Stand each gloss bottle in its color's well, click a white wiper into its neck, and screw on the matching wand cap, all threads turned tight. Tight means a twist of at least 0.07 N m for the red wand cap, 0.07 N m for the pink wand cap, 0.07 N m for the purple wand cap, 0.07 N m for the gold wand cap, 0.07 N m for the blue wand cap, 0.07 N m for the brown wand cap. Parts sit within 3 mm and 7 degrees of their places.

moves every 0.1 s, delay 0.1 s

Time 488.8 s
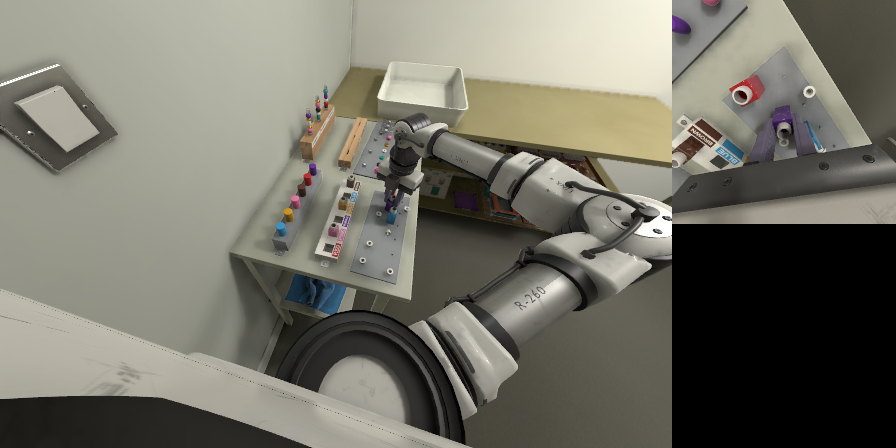C551 R543622373501600500573499432023e582552292

R487481496500495500500
R475479491500491500500
R462483487500487500500
R455489485500485500500
R452494484499484500500
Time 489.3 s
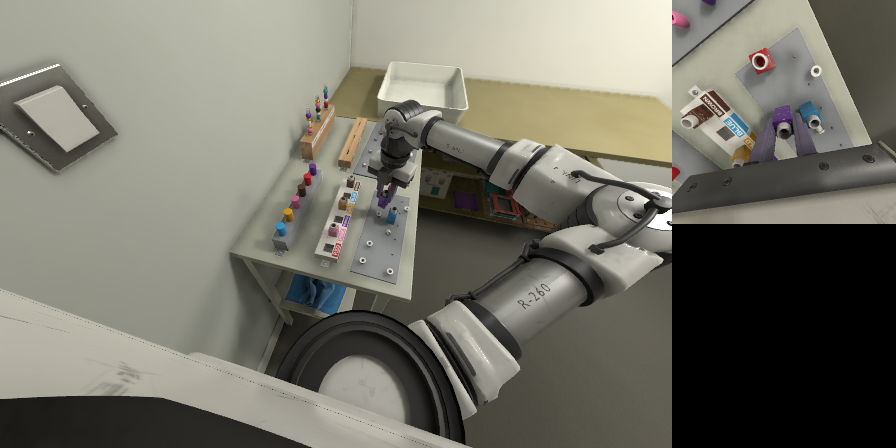C551 R534614370501600500581499441023e580547293

R451496484499485501500e491500516
R453497484500485501500e490501517
R458498485500486501500e489500517
R465502488500489500500e489499516
R474507491500493500500e491503514
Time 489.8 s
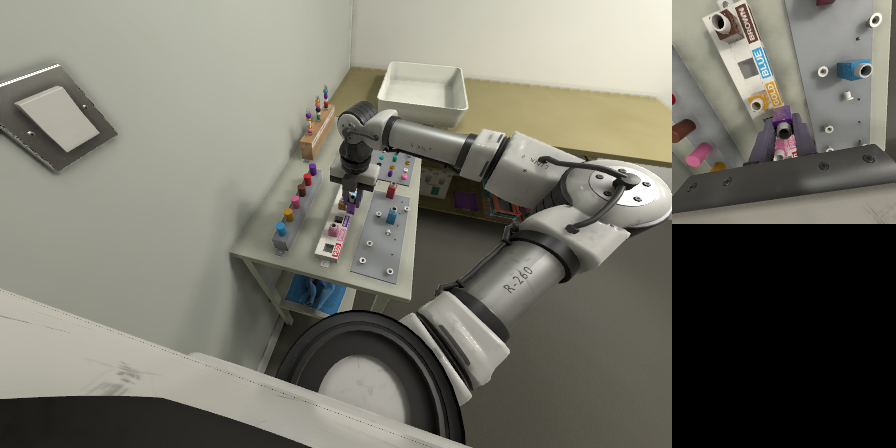C551 R510612362501600500594499465023e575546301

R485510495
R495510498
hold
R500502500
hold
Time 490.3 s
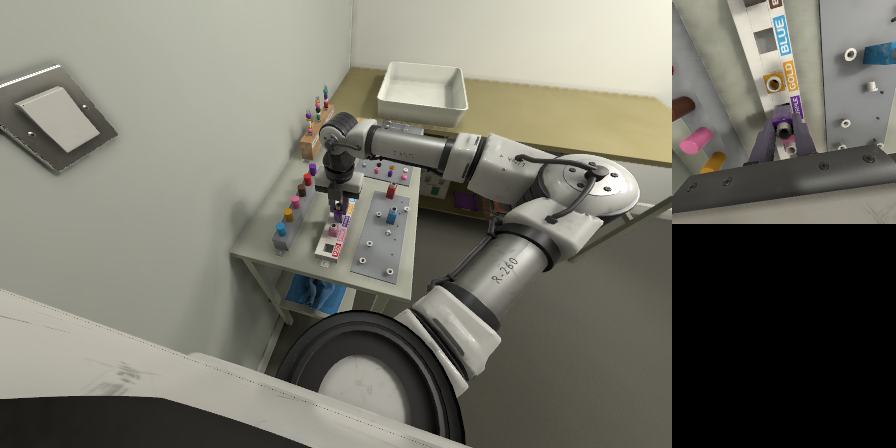C551 R502616360501600500596499471023e573548305

hold
R500502500
R500504500
R500506500
R500508500
R500511500
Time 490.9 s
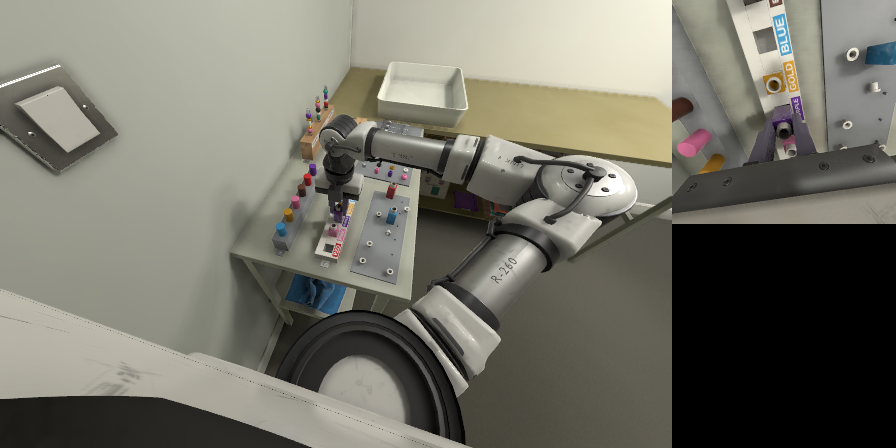C551 R502617360501600500596499471023e573548306

R500512500
R500510500
R500507500
hold
R501501501
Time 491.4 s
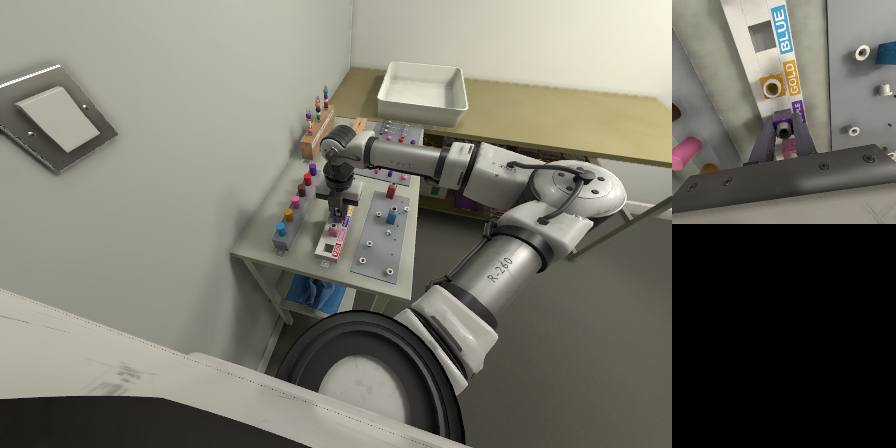C551 R502622360501600500596499471023e573551306

hold
R500500500
R500500500500500500510
R500500500500500500509
hold
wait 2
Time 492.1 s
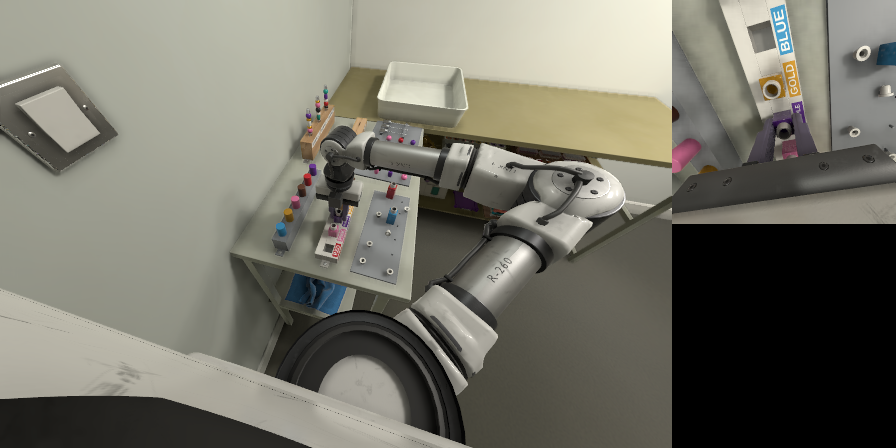C551 R502623360501600500596499471032e573551306

hold
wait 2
R500493500
R501485500
R506474500
R514467501500501500500
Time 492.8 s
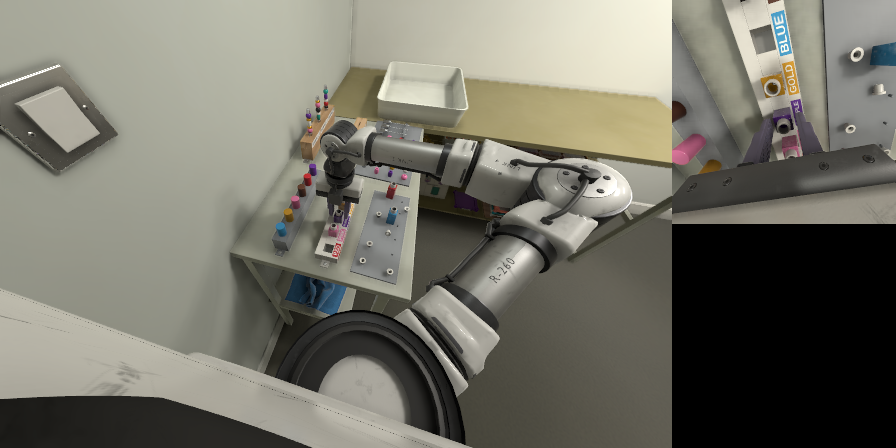C551 R503619360501600500596499471032e573549306

R529471502500502500500
R542482502499503500500
R550492503499503500500
R552498503500503500500
R550501503500503500500
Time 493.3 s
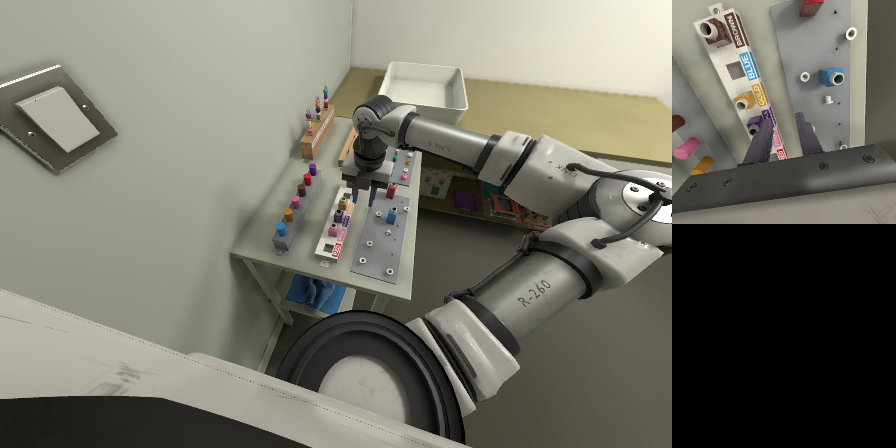C551 R521608361501600500594499467032e579545294

R547503502500503500500
R538506502
R529509502
R516511501
R506511500
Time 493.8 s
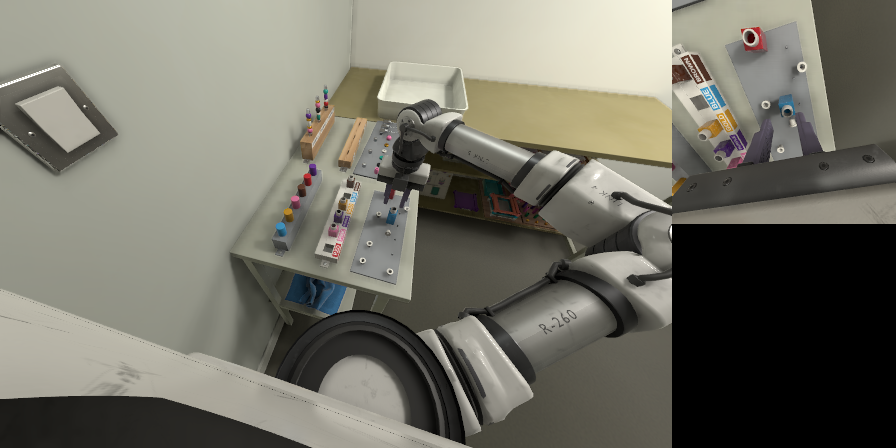C551 R541611361500600500593499464032e585548283

R501507500
hold
hold
R500500500500501500500
hold
hold
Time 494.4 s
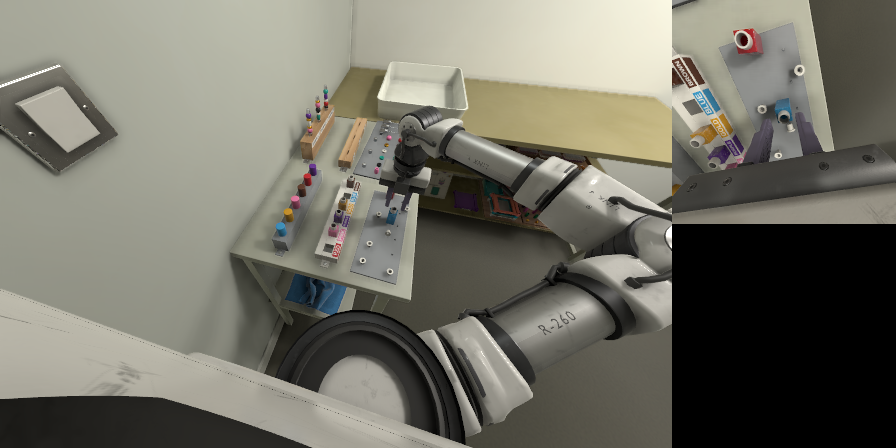C551 R542613361501600500593499464032e585549283

R500506500
R500513500
R499520500
R499521500
R500516500
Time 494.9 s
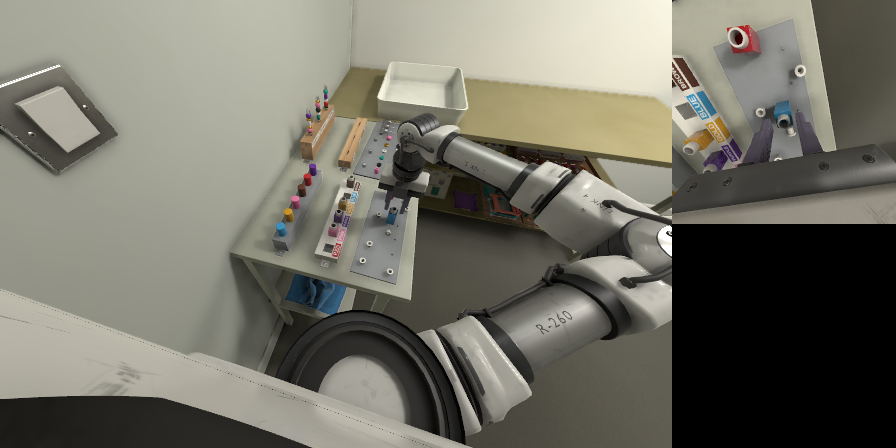C551 R542618361501600500593499463032e586551283

R500508500
R500503500
hold
hold
R500500500500500500486
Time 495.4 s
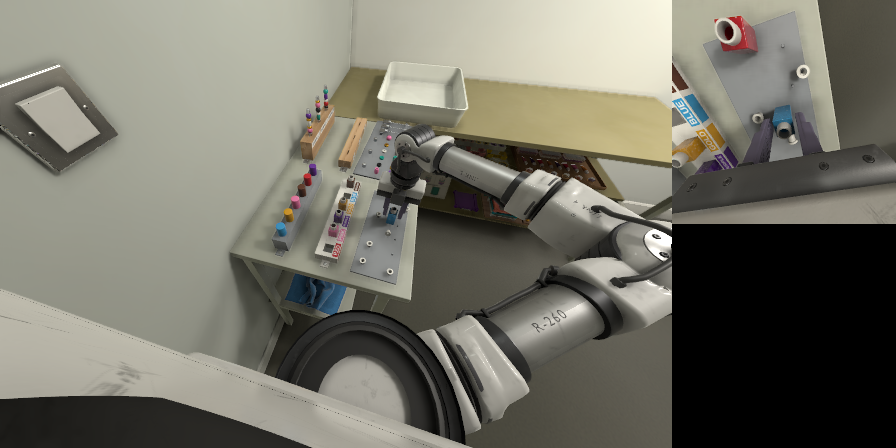C551 R542623361501600500593499463032e586554283

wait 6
R500500500500500500494
hold
hold
R499492501e500500500
R496484503
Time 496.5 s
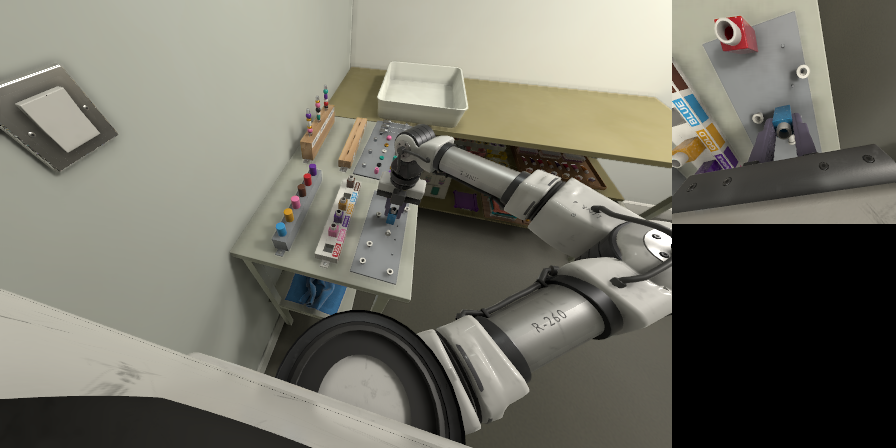C551 R542623361501600500593499463023e586554283

R484479511500499500500
R471478519500498500500
R460484527500496500500
R455490530500496500500
R454495531500496500500
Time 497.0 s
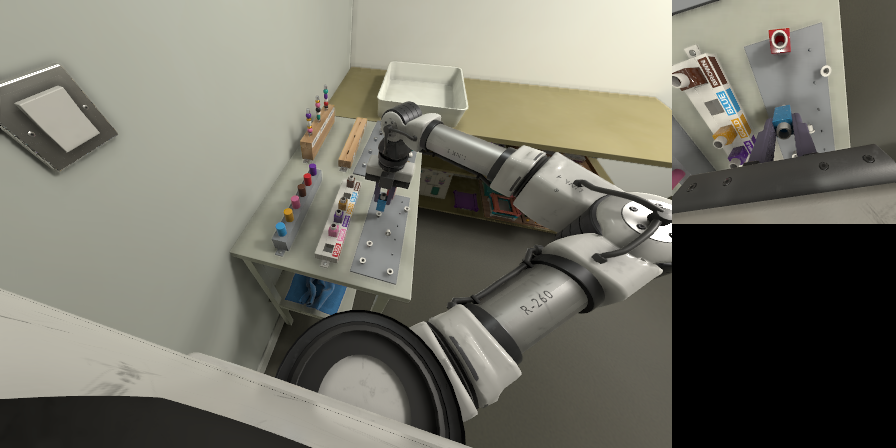C551 R532613369501600500594499466023e581550294

R456496530501497500500
R463500526501498500500
R471505520
R483510511500499500500
R493511504
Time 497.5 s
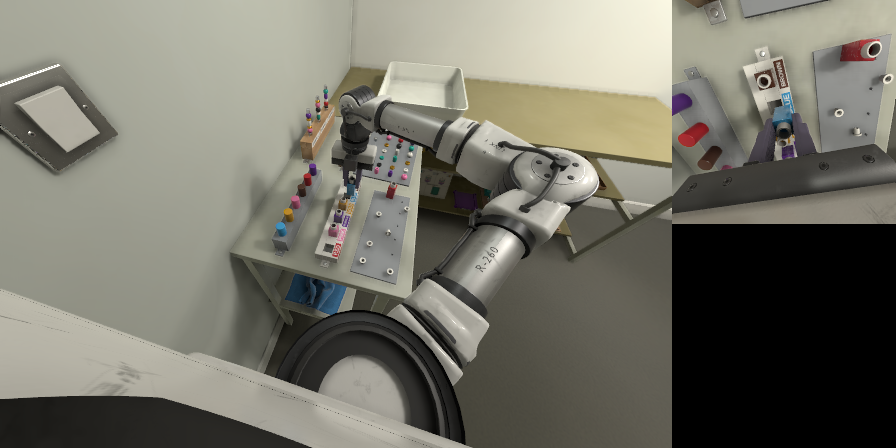C551 R512613383501600500596499470023e568550313

R499507501
R500503500
hold
hold
R500502500
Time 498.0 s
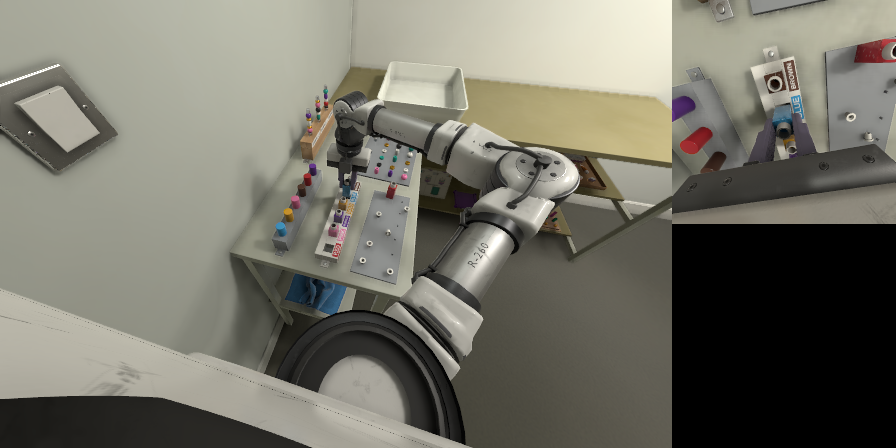C551 R510616384501600500596499471023e567551315

R500504500
R500506500
R500508500
R500510500
R500512500
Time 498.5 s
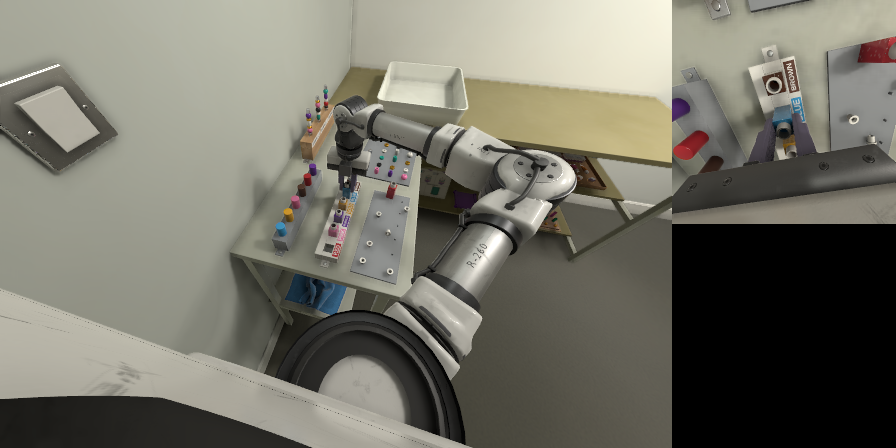C551 R510619384501600500596499471023e567552315

R500510500
R500508500
hold
hold
hold
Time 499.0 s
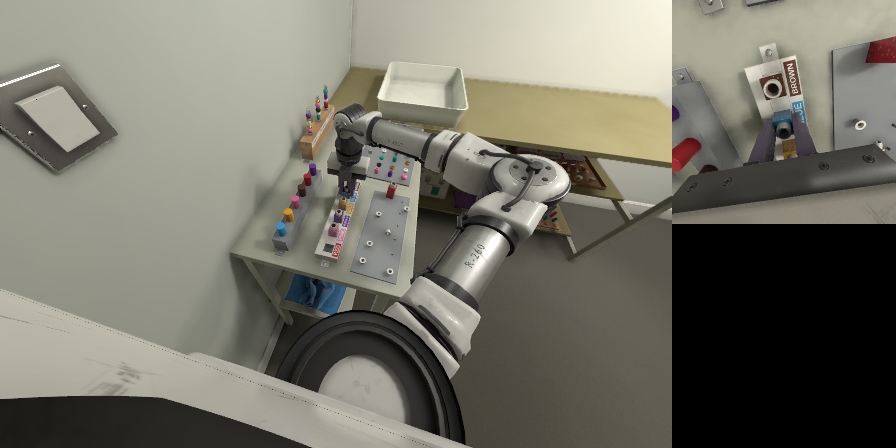C551 R510622384501600500596499471023e567555316

R500501500500500500510
R500501500500500500509
hold
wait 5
R500493500
R501485500
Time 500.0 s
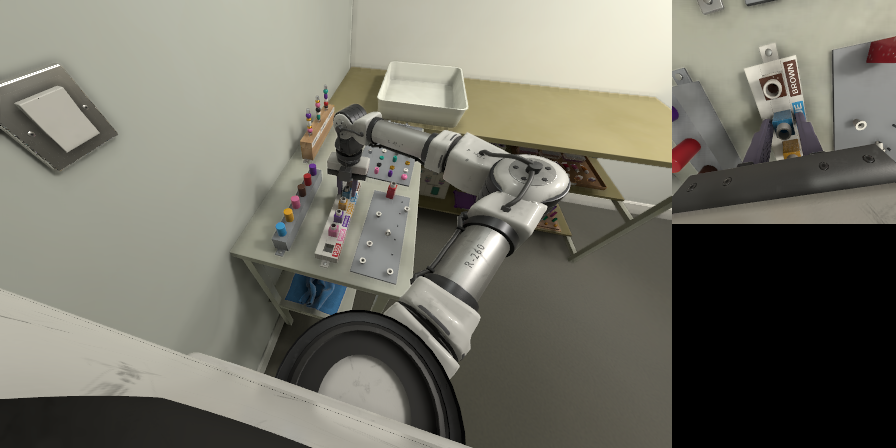C551 R510623384501600500596499471032e567555316

R505474500500501500500
R512468501500503500500
R526473504500505500500
R540485505500507500500
R549493506500508500500
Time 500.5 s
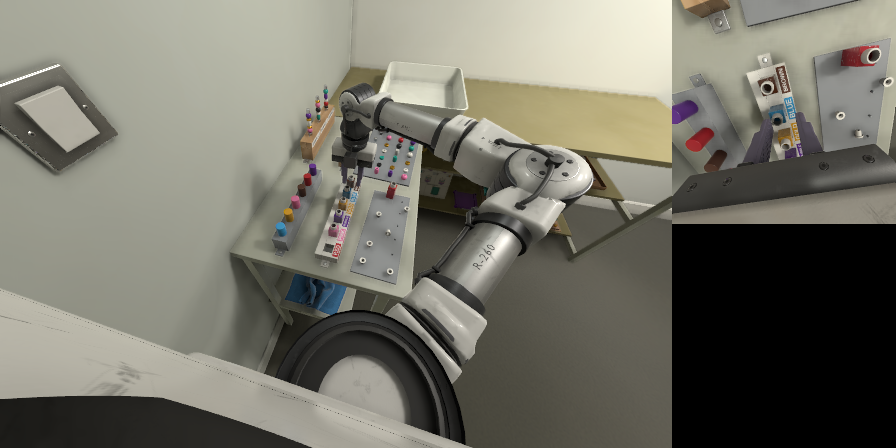C551 R515611385501600500595499467032e568549313

R550496506500508500500e515504483
R548497505500507500500
R544500505500507500500
R536504504500506499500
R526509503
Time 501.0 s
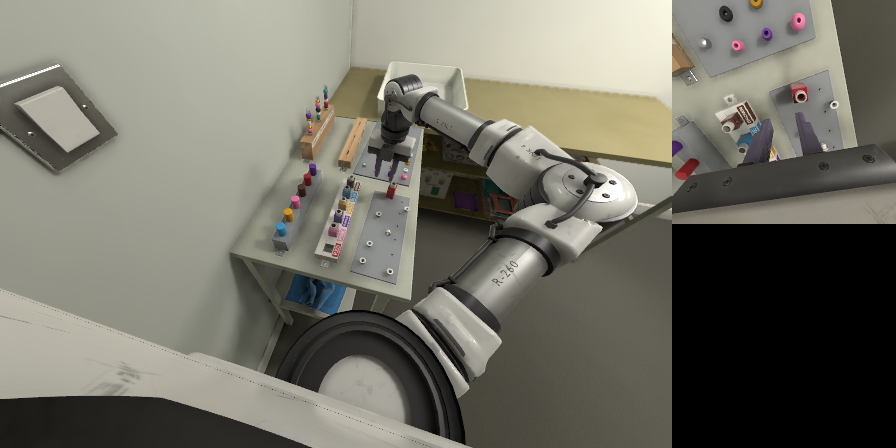C551 R539608387501600500589500455032e575550304

R513511502500501500500
R504510501
R500507500
hold
hold
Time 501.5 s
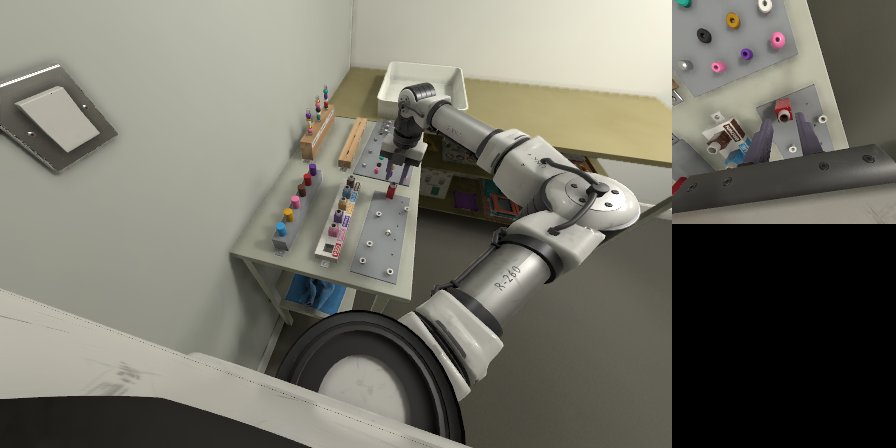C551 R546613388501600500588499452032e576552303

hold
R500506500
R500514500
R500520500
R500521500
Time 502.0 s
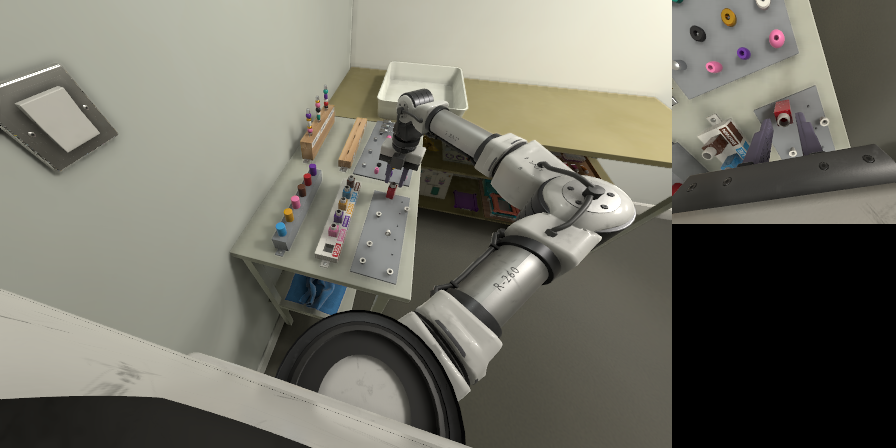C551 R547617388501600500588499452032e576554303

R500515500
R500508500
hold
R500501500
R500501500500501500486
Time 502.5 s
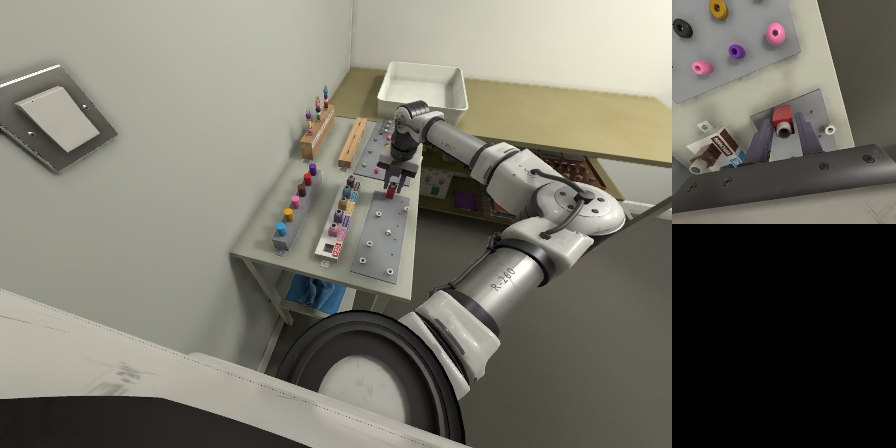C551 R546622388501600500588499452032e577557303

hold
R500500500500500500500
hold
hold
hold
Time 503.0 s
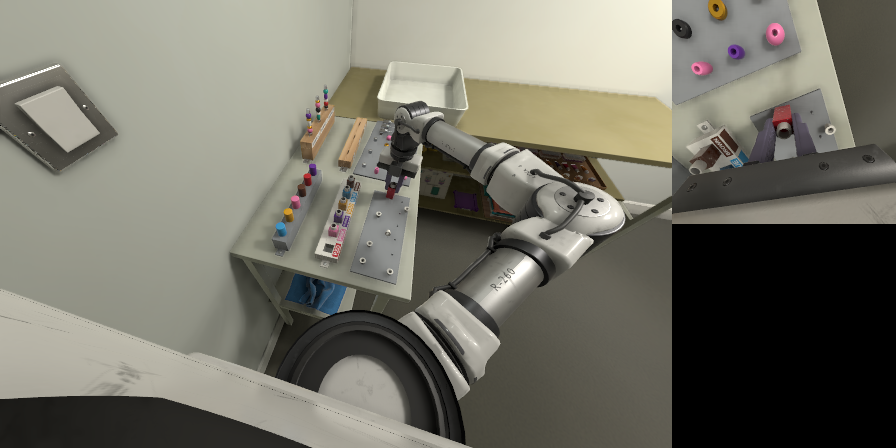C551 R546622387501600500588499452023e577557303

hold
R500500500500500500495
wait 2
R497493497
R492486492
R482483481500498500500
R472484470500497500500
R465486463500496500500
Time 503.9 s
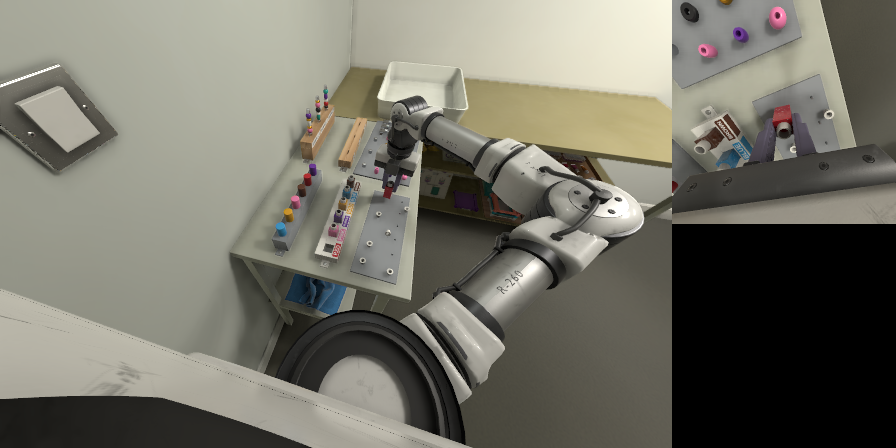C551 R541617382501600500589499453023e578554301

R462487460500495500500
R461488458499495500500
R461488458499495500500
R460488458499495500500
R460488458499495501500e499492497
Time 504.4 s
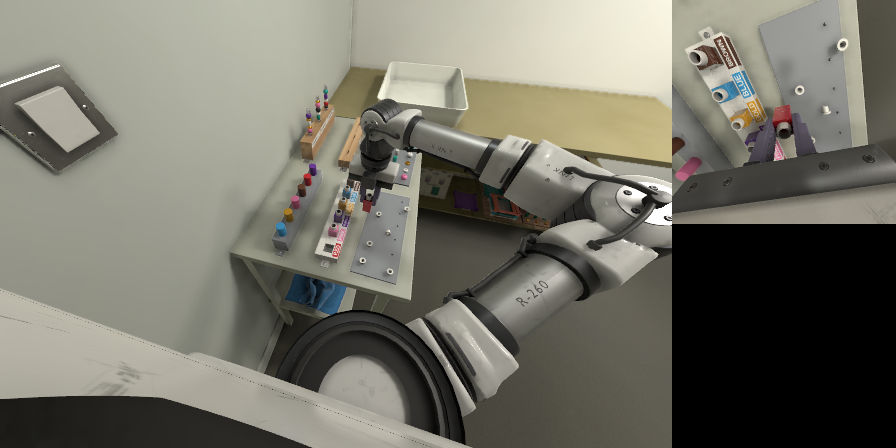C551 R521611362502600501592499461023e579547294

R460488458499496501500
R461489459499496501500
R462493460500495500500
R464501462500495500500
R473514472
